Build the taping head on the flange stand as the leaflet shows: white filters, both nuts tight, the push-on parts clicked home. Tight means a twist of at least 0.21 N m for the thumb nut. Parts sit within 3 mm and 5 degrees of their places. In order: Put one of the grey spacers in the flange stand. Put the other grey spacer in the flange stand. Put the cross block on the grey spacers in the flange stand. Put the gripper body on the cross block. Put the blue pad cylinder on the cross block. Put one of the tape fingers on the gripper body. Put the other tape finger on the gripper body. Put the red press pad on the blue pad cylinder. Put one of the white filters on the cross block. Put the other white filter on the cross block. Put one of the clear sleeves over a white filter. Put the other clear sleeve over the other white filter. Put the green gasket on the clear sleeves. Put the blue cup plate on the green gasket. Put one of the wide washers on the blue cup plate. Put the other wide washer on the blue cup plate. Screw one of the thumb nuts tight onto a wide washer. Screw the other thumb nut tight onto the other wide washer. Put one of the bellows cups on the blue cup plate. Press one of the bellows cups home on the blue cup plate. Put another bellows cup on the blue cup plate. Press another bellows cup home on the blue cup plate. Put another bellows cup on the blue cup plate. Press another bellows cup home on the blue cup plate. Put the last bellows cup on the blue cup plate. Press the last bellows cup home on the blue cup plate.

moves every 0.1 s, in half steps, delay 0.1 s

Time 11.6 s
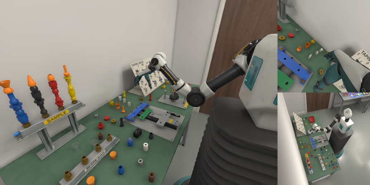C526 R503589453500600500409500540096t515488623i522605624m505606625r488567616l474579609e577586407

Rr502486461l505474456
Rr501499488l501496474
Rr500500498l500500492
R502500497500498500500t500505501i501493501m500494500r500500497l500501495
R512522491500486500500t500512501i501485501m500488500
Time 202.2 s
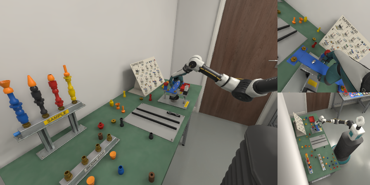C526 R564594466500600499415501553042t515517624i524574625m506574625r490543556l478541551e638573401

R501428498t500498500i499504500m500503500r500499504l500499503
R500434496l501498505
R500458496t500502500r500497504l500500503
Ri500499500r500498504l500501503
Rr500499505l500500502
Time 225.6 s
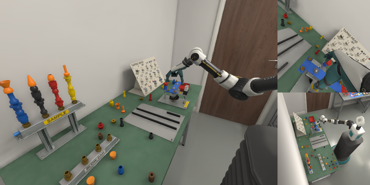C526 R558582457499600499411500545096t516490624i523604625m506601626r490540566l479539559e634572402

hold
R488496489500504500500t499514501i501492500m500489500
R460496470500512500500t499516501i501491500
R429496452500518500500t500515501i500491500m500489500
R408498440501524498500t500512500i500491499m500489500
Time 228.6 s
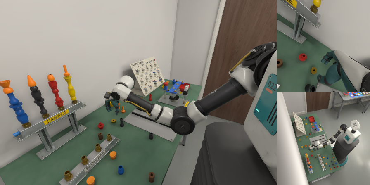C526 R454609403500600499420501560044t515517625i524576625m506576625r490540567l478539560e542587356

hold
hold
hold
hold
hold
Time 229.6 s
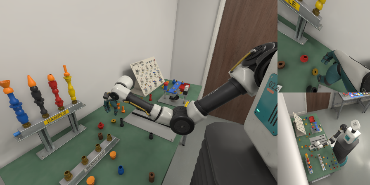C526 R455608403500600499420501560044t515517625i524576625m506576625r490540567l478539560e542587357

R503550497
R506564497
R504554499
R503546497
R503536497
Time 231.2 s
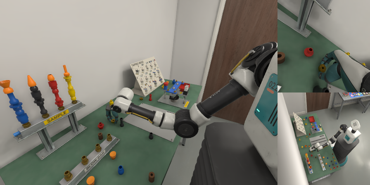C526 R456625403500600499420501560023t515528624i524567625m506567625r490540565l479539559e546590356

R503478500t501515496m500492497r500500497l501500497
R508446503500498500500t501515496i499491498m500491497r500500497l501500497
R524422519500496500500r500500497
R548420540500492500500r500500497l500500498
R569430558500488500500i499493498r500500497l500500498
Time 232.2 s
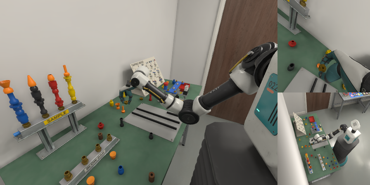C526 R479599424500600499412501548022t515529624i524565625m507566625r490541557l479540552e562590383

R576440563500488500500r499501499l500501499
R575442561499488499500
R566448556497488500500
R559454548499490501500t502516496r500502499l500501500
R541466533499494501500
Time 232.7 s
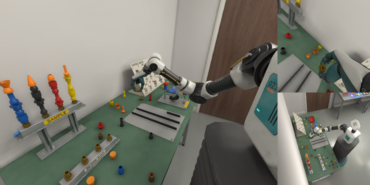C526 R497586439501600499408501538022t515529624i524565625m507566625r490542556l478541551e586576410

R520480514
hold
hold
Rt502514496m499492497
hold
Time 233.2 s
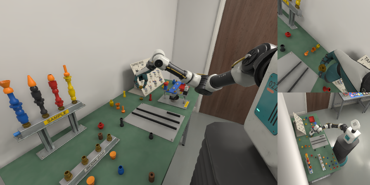C526 R499584441500600498407501537022t515529624i524565625m506566625r490543556l478542551e591571413

Rt502513496i499494498
Rt501511497i499495498m500494498
Rt501509498i499496499m500495499
R500498497t501510497m500495498
Rt501511497i499495499m500494498
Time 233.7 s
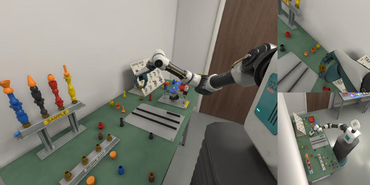C526 R499584441500600498407501537022t516529624i524566625m506566625r490543556l478542551e591571413

hold
hold
B500500499
B502500492
B504499480
B507499465
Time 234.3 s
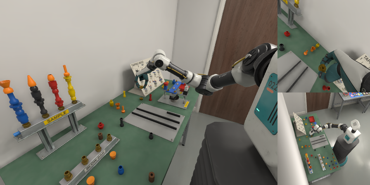C526 R502584444500600498408501540022t516529624i524566625m506566625r490543556l478542551e593571413

B509498452
B511498440
B512497433
B514497428
B514497426
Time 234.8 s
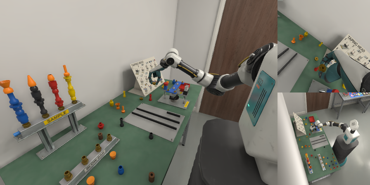C526 R530584462500600498419501559022t516529624i524566625m506566625r490543556l478542551e612571413

Rt500510497 B514497425
B513497431
B511498439
B509498450
R499494496 B507499462
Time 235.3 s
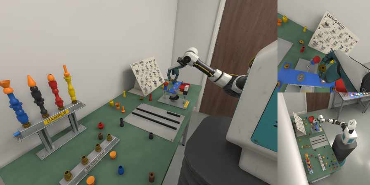C526 R564584474499600498435501576022t515528624i524565625m506566625r490543556l478542551e633571407

B504499478
R499496498501500498500
hold
hold
R497502495
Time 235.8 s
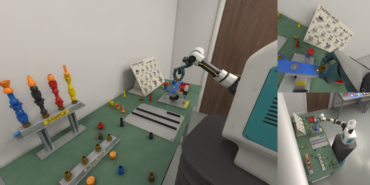C526 R570584475500600498438501579022t515528624i524565625m506566625r490543556l478542551e635572405

R498508493
R498506493
R499500496
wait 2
R499500498
R499506498
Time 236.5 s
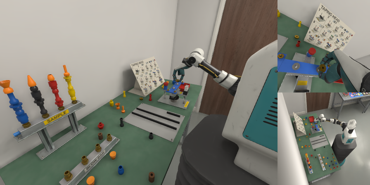C526 R570586475500600498438501579022t515528624i524565625m506566625r490543556l478542551e635573404

R499510498
R501508498
R501504496
hold
hold
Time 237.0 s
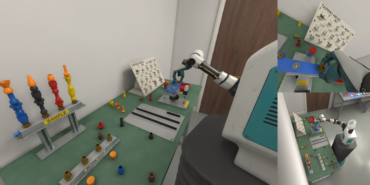C526 R570588475500600498438501579022t515529624i524565625m506566625r490543556l478542551e636573404

Rt500511497i499494498
hold
R499498498
R499502498t501513497i499494498m500492497
R499504498t502514497i499493498
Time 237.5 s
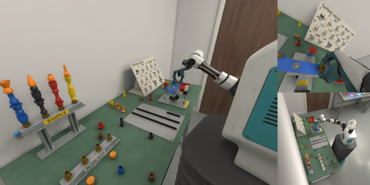C526 R570589475500600498438501579022t514529624i524565625m506566625r490543556l478542551e635574403

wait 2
Rt502515496
hold
Rt501512497i499495499m500493498
R496496501t500504499i500498499m500498499
R492496506t500499500i500501500m500501500
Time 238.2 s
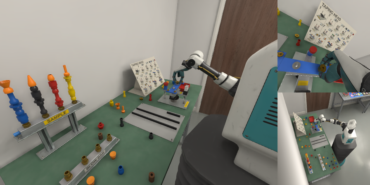C526 R570589475500600498438501579022t514528624i524565625m506566625r490543556l478542551e635574403

R487496511502500501500t500497500i500503500m500503500
R484496512t500497499i500506500m500506500
R475496508t501497499i500506500m500505500r500498504l501498502
R466496501t502501499r500499504l500499503
R461496508t503505499m500502500r500498507l501498506
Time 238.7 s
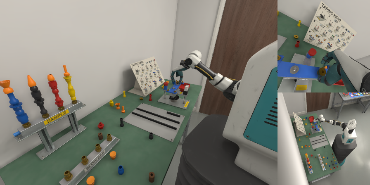C526 R566589477500600498438501579042t513514624i524571625m506571625r490541559l478540553e626578404

R464496519t503508499
R477496531t501510499r500500504l500500502
R494496536t499510499r500500502l500500502
R514498533t498506500i500501501r500500502
R529498523t498502500l501499502
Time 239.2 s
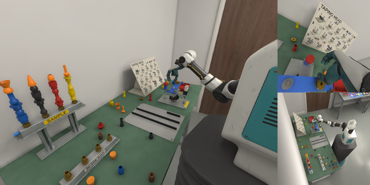C526 R562590484500600498438501579033t516525624i524572625m506573625r490541565l478539558e616578406

R536494506t499498500r500500501
R536494489t499496501
R526496472t499495501
R516498463t499492502
R497498458500498500500t501490502
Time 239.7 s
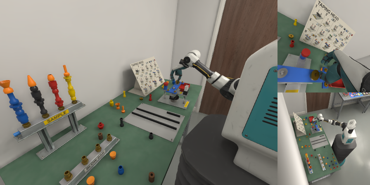C526 R569589482500600499438500579030t511528623i524573626m506573625r490541566l479539559e628575405

R482498460t504489502
R465498470t508492501
R456498486t510498500
R457498507t509504500
R466498524t505507500
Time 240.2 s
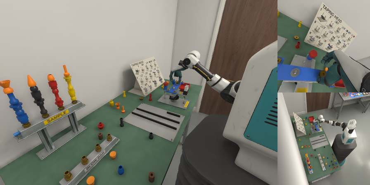C526 R563589477500600499438500578044t518514625i524573626m506573625r490541566l479539559e621579404

R487498534t501507500
R505496535t498505499
R522496527t495503499
R531496515t495501500
R538496498t494499500
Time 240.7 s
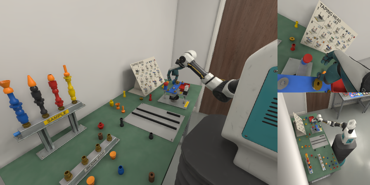C526 R564589485500600499438501578033t519525624i524573626m506573625r490541566l479539559e618577407

R538498483t494497500
R526498468t495494501
R509498459t498491501
R491498456t501491501
R475498462t504492501
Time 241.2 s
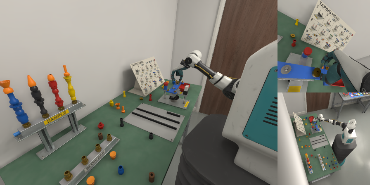C526 R569590480500600500438500578037t508521624i524573626m506573625r490541566l479539559e630576404

R463498477t507496501
R456496494t509501501
R459498514t509506500
R472498527t506510500
R490498535t502512499
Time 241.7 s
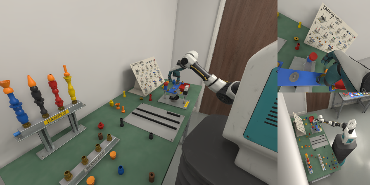C526 R561590479500600499438501578042t519516625i524573626m506573625r490541566l479539559e617580405

R509498534t499509499
R527496524t497506499
R535494510t497500500
R536496491t496497501
R530498475t497496501
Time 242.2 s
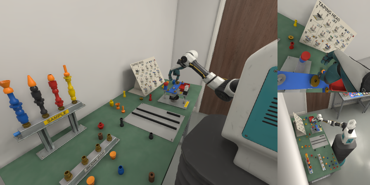C526 R567589485500600499438500578030t517527623i524573626m506573625r490541566l479539559e622576407

R518498464t497493501
R503498457t500490501
R484498458t503489501
R468498466t506491501
R457498484t509496501
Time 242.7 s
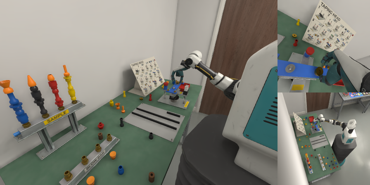C526 R568590478500600499438501578043t509515624i524573626m506573625r490541566l479539559e628577404

R456496502t509502501
R466498520t507507500
R479498532t503510500
R499498535t500508500
R517496530t498506500
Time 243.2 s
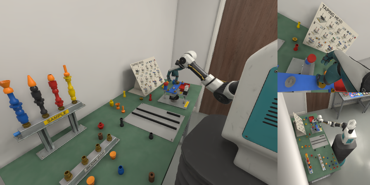C526 R561590482500600499438501578038t520520625i524573626m506573625r490541566l479539559e615579406

R531496517t496503500
R537496502t495500499
R535496485
R529498471t495494500
R513498460t497491501
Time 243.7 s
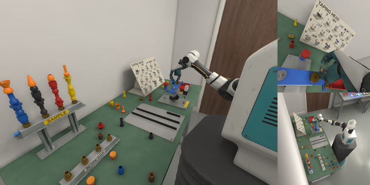C526 R569590483500600500438500578028t513529623i524573626m506573625r490541566l479539559e626575406

R496498455t500489502
R476498460t503489502
R462498471t507493501
R455498490t509499501
R456498509t508504500
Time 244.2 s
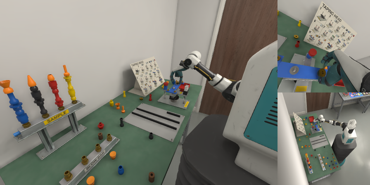C526 R565590476500600499438501578046t514512625i524573626m506573625r490541566l479539559e624579403

R467498528t505507500
R486498538t501507499
R509496536t498505500
R526494528
R538494513t497501500
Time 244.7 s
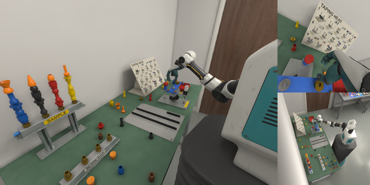C526 R563590485500600499438501578036t517522625i524573626m506573625r490541566l479539559e616578406

R542496497t497499500
R537498477
R525498463t498495500
R504498454
R489496456t501495500
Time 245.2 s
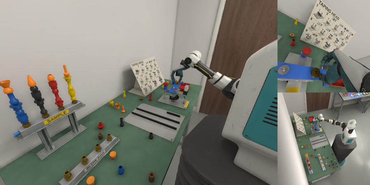C526 R570590481500600500438500578035t511523624i524573626m506573625r490541566l479539559e630575405

R484496469t504496501
R488496484t506499501
Rt506502501
Rt504503500
Rt502504500
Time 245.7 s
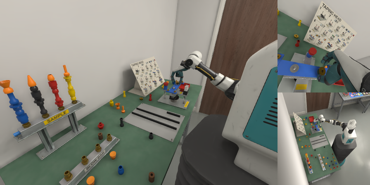C526 R568590477500600499438501578040t516517625i524573626m506573625r490541566l479539559e631576403

hold
R496496499t500505499
R482496497t500505499
R468496497t500506499
R459496505
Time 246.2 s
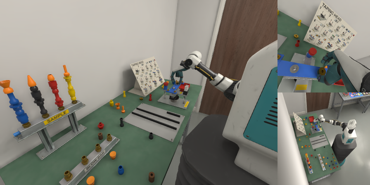C526 R566590476500600499438501578042t515516625i524573626m506573625r490541566l479539559e627578403

R462496519t501509499
R475496530t499510499
R492496535t497509499
R510498532t498503500
R525496523t499498500
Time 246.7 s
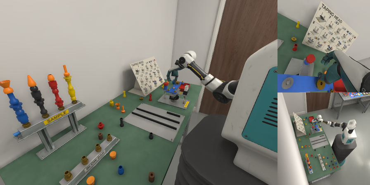C526 R562590484500600499438501578032t516526624i524573626m506573625r490541566l479539559e616578406

R533494509t499496500
R537494494t500496500
R531496477
R522498467t500494501
R503498457t501492502
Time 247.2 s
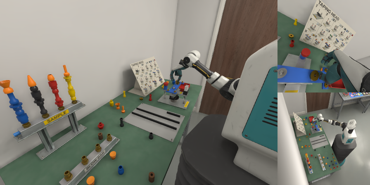C526 R569590483500600500438500578031t513527623i524573626m506573625r490541566l479539559e628575406

R487498455t502491502
R469498462t505493502
R456498478t508498501
R454496500t508502500
R462498519t505505499
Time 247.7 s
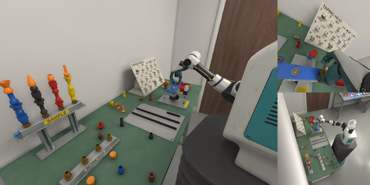C526 R563590476500600499438500578042t517516625i524573626m506573625r490541566l479539559e623579403

R476498533t502505499
R494498538t498503499
R514496533t497502500
R527496524t497501500
R537496510t497500500
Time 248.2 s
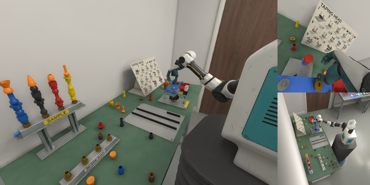C526 R563590485500600499438501578035t517522624i524573626m506573625r490541566l479539559e616577407

R541498495
R535496477
R523496463
R502496455t500497501
R485496456t502497501
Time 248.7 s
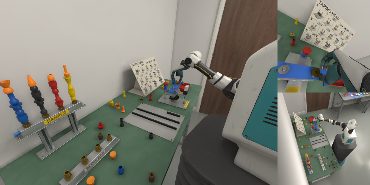C526 R570590480500600500438500578035t511523624i524573626m506573625r490541566l479539559e630575405

R468496466t504497501
R458496480t506500500
R454496502t507503500
R459498520t506506499
R474498534t503507499
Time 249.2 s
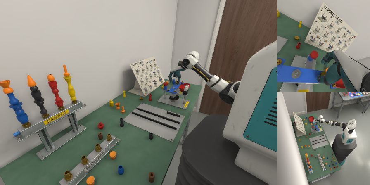C526 R562590478500600499438500578040t517518625i524573626m506573625r490541566l479539559e619580404

R493498540t500505499
R513496535t498501500
R529496524
R537494508t498499500
R541496495t498499500
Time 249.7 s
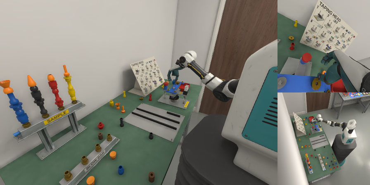C526 R565590486500600499438501578034t516524624i524573626m506573625r490541566l479539559e619577407

R534496476t498497501
R523498463t498495501
R504498454t500495501
R486496455
R468496466t504496501
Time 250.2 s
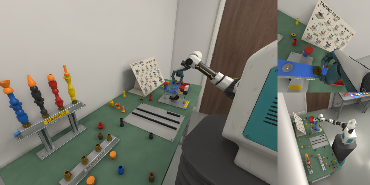C526 R570590478500600500438500578038t511519624i524573626m506573625r490541566l479539559e631576404

R455496481t506499500
R454496502t506502500
R462498519t504505500
R476498533t501506500
R494496538t499504499
